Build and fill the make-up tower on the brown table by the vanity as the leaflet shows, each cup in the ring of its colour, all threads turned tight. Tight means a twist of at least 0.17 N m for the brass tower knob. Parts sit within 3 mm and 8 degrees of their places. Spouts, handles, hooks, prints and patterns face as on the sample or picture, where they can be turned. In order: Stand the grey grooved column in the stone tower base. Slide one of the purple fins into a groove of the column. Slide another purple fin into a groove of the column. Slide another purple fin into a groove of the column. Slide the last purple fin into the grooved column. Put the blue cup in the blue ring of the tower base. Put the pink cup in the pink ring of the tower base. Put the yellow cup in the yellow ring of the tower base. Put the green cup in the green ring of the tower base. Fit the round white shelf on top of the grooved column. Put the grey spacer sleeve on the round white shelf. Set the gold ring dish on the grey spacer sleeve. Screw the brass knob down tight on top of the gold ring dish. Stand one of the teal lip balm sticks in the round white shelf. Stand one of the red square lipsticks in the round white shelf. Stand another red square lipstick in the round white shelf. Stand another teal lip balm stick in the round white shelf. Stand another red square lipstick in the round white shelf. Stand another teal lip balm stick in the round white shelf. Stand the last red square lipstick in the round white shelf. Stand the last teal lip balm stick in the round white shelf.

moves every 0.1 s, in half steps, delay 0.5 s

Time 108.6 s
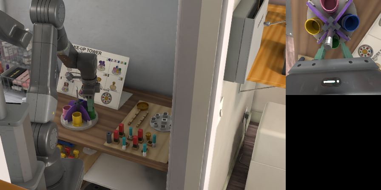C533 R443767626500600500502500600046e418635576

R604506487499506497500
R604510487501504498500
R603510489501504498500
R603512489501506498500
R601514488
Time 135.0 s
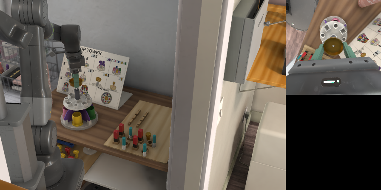C533 R428737627500600500474500596059e410624554

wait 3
R499508497
R499516497
R499516497
R501512498
R501514498
R501518498
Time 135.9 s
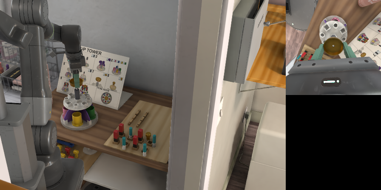C533 R428737627500600500474500596059e410625554

R498516499
R498512499
R501506498
hold
hold
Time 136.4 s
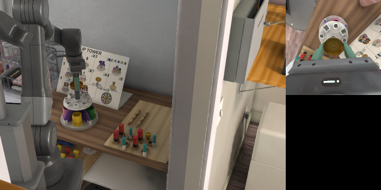C533 R428742627500600500474500596059e410626557

hold
R499500497501500498511
hold
hold
hold
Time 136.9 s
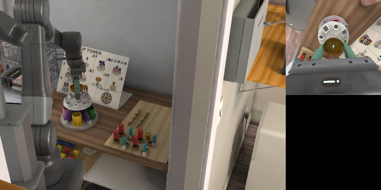C533 R428744627500600500474500596059e410626559

R500500500
hold
hold
hold
R501486498
R503472497
